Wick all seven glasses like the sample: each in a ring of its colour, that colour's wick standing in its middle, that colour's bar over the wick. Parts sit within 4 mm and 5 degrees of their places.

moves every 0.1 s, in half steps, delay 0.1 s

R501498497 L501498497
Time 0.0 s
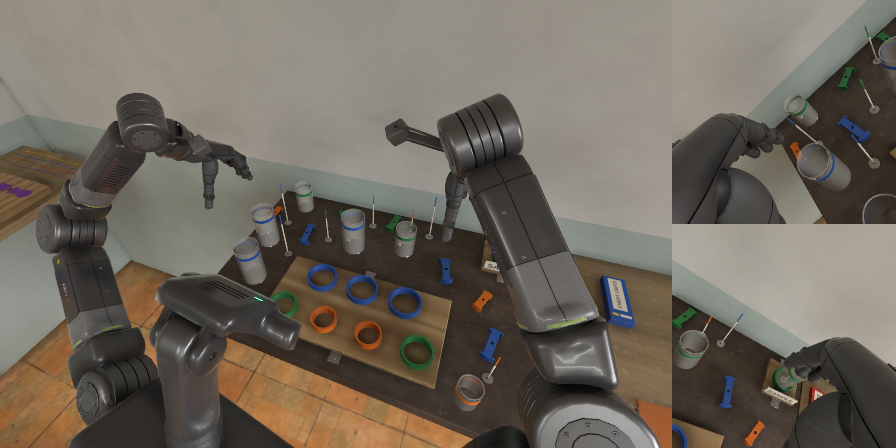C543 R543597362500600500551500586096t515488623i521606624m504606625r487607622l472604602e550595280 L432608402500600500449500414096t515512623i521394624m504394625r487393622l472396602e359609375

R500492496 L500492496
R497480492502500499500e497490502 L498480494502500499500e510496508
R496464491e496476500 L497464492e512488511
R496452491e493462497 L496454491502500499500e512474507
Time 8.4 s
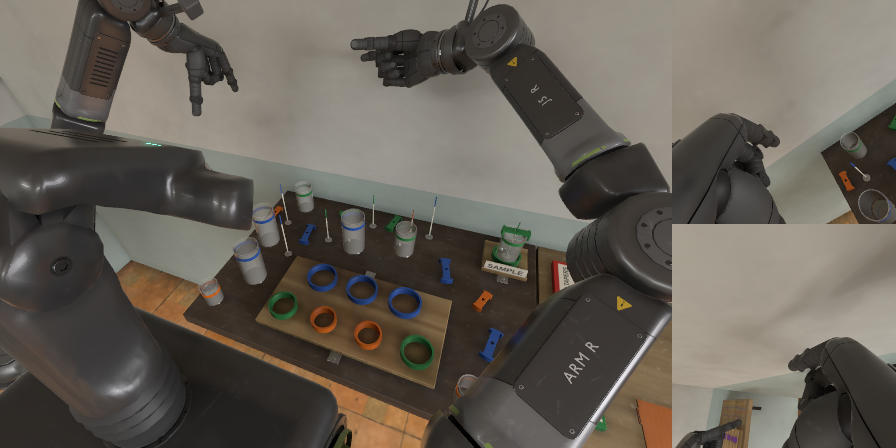C543 R506544411402493519514547587072t515488623i515606624m506544574r490540566l478539559e567566309 L435564416500600500461500408072t515512623i515394624m506457574r490460567l479461560e377574378

R528476532457518614500e516542502
R526492536452518614500e512544507
R518506536450516611500e508538512
R516524532449514609500
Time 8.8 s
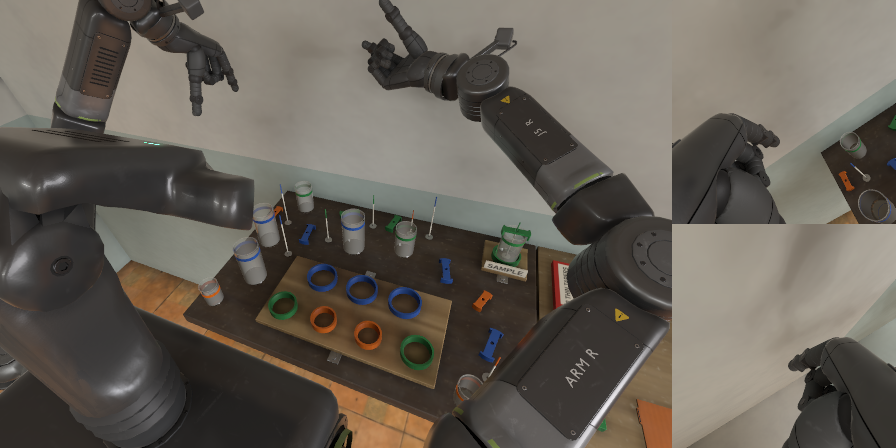C543 R512538419438435543475569568072t515488623i515606624m506544574r490540566l478539559e570574309 L435563416500600500461500408072t515512623i515394624m506457574r490460567l479461560e377574378

R519544530447514610500
R522562524447516610500
R525582517446516611500e500546512
R523598506446516608500e499540510
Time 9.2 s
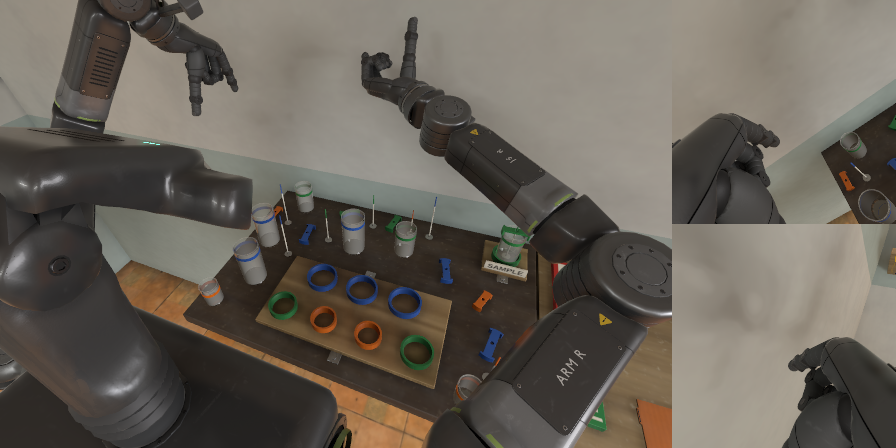C543 R519549427501432574430552549072t515488623i515606624m506544574r490540566l478539559e570582311 L435564416500600500461500408072t515512623i515394624m506457574r490460567l479461560e376574378

R523610495446520608500e500538507
R534616483445526607500e504536500
R561608470445530600500e515522483
R586580459450532585500e524504468
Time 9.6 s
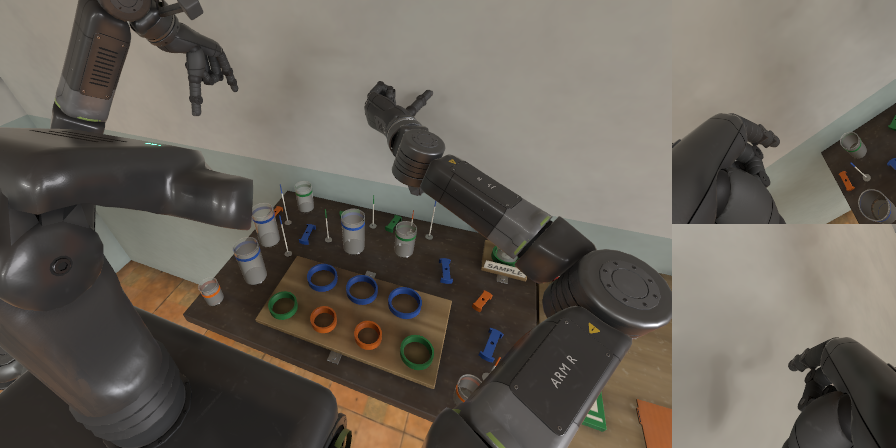C543 R527575426548486587413507549072t515488623i515606624m506544574r490540566l478539559e571590312 L435564416500600500461500408072t515512623i515394624m506457574r490460567l479461560e377574378

R591560449456532571500e530490457
R581550441457530563500
R566546436460526559500
R552542433461524558500e524490456
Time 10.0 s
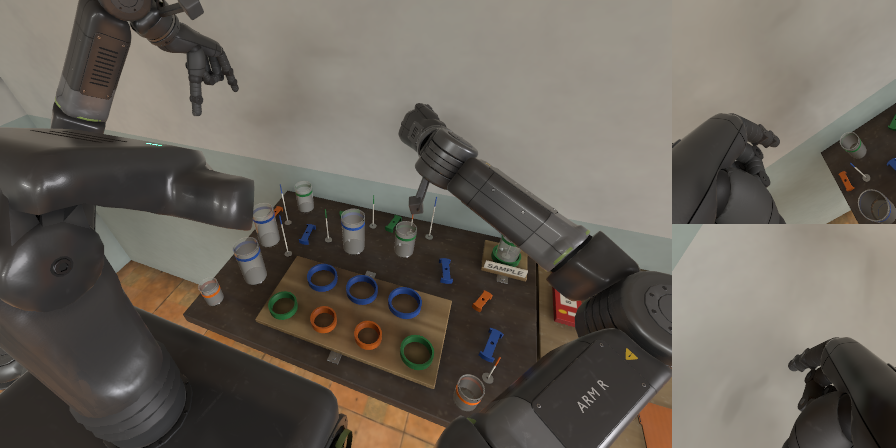C543 R545590415559541570429485569072t515488623i515606624m506544574r490540566l478539559e577590304 L435564416500600500461500408072t515512623i515394624m506457574r490460567l479461560e377574378

R540542429461524554500e521486458
R528536425463522550500e519490459
R518530424464520547500e517494460
R511524424467516545500e516496461
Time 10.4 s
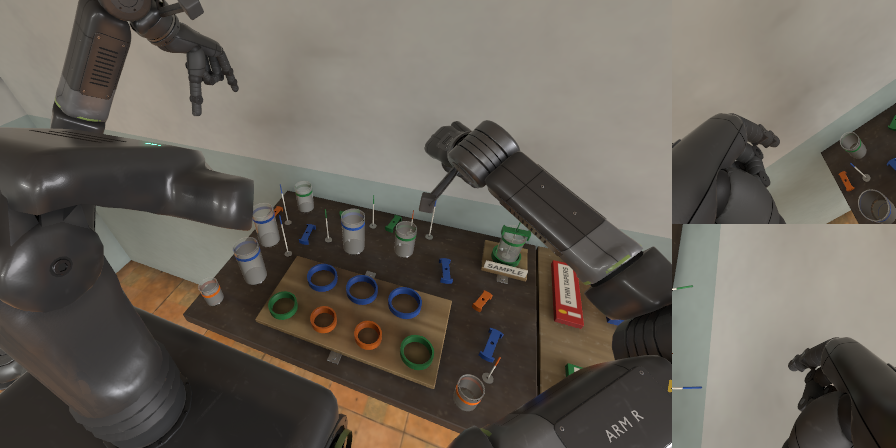C543 R552600399545577545448481583072t515488623i515606624m506544574r490540566l478539559e581588294 L435564416500600500461500408072t515512623i515394624m506457574r490460567l479461560e377574378

R503518427469514541500e514496462
R498518430471514536500e512496466
R494510435473512532500e509496470
R493506441473510529500e509498473
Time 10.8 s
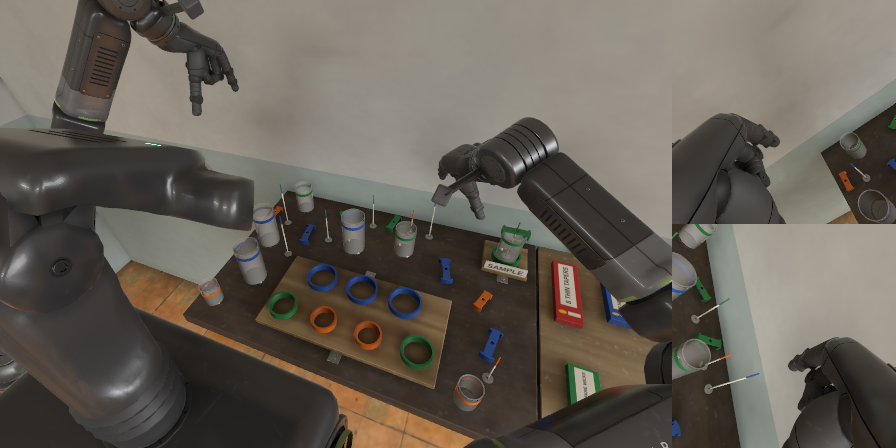C543 R551605384525594523462488592072t515488623i515606624m506544574r490540566l478539559e585587286 L435563416500600500461500408072t515512623i515394624m506457574r490460567l479461560e377574378

R493502445477508527500e506498477
R491500453481506522500e504494481
R492498458485504517500
R492500465485502514500
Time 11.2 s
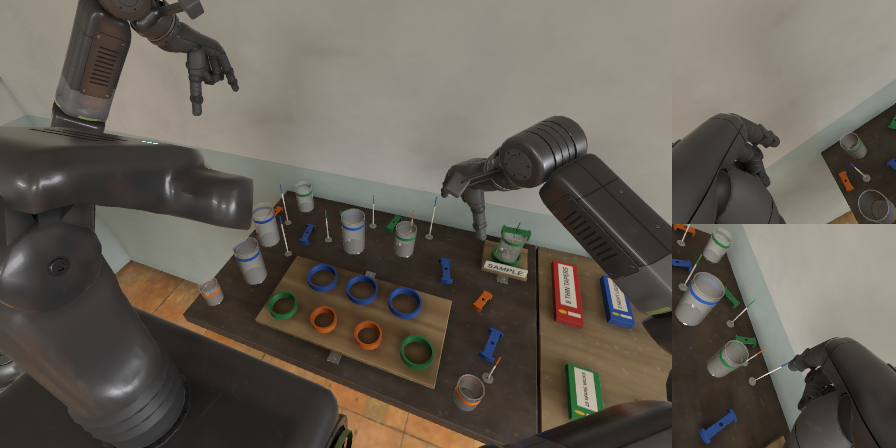C543 R549606372508599507468495595072t515488623i515606624m506544574r490540566l478539559e586586281 L435563416500600500461500408072t515512623i515394624m506457574r490460567l479461560e376574378

R494500473489502512500
R495498482494502509500
R497496488496502505500
hold
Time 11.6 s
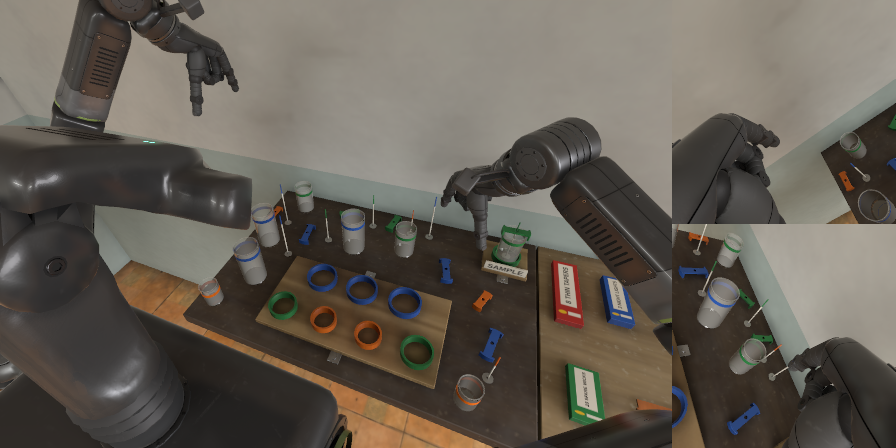C543 R548607367501600501470499595072t515488623i515606624m506544574r490540566l478539559e587586278 L435564416500600500461500408072t515512623i515394624m506457574r490460567l479461560e376574378

hold
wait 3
R498496497
hold
hold
